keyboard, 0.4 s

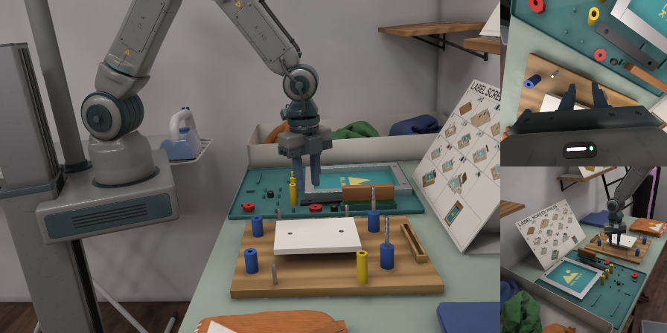R 94 347 888, 0 100 0, 91 0 43, 30. Base. Camera 1256, -3 32 95, 99 10 0

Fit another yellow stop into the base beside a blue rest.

> a21 f1 w96
